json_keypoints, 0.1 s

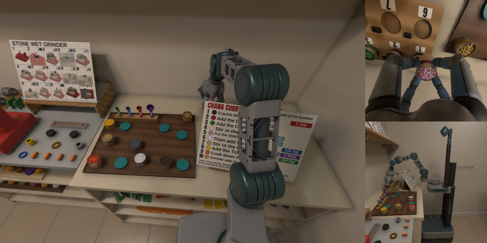R 705 88 989, 28 5 -96, 48 86 18, 46, tips 0 -32 156, 33 0 157, 0 33 157, -32 0 157. Base. Head 5 48. Camera 18 170 1566, 67 6 -74, 9 -100 0
{"arm": {"points": [671.8, 82.0, 1103.8, 689.2, 59.2, 982.7, 720.7, 116.2, 994.6], "thumb": [0.0, -32.3, 156.2], "index": [33.5, 0.0, 156.9], "middle": [0.0, 33.0, 157.0], "ring": [-32.3, 0.0, 156.5]}, "base": [0.0, 0.0, 0.000], "head": [0.089, 0.837]}

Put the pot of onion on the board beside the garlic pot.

{"arm": {"points": [681.5, 29.1, 1103.7, 701.0, 11.0, 983.9, 728.9, 53.3, 993.1], "thumb": [0.0, -19.7, 151.6], "index": [12.8, 0.0, 148.6], "middle": [0.0, 11.6, 147.9], "ring": [-13.3, 0.0, 148.6]}, "head": [0.087, 0.836]}
